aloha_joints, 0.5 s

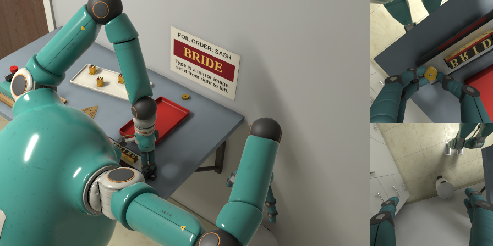R joints 100 113 -60 119 116 -100 -55, 351 -396 220, 0 0 -100, 0 100 0, 126, tips 0 -75 146, 12 74 147, -12 74 147. L joints 162 23 -127 128 -51 27 162, 284 -3 47, -1 0 -100, 36 93 0, 16, tips 0 18 145, 12 -18 147, -12 -13 147. Torso joints 431. Base. Camera -277 -888 1207, 46 57 -68, 79 -61 3
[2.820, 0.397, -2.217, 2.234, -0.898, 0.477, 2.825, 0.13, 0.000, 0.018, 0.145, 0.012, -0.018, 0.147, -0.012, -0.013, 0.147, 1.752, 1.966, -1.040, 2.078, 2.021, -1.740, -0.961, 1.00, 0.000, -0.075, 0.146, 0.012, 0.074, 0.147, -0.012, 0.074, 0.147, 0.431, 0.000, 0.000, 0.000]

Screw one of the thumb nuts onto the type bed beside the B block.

[2.677, 0.511, -2.068, 2.248, -1.135, 0.659, 2.260, 0.01, 0.000, 0.009, 0.143, 0.012, -0.008, 0.144, -0.012, -0.008, 0.145, 1.760, 1.971, -1.033, 2.080, 2.026, -1.747, -0.959, 1.00, 0.000, -0.075, 0.146, 0.012, 0.074, 0.147, -0.012, 0.074, 0.147, 0.429, 0.000, 0.000, 0.000]
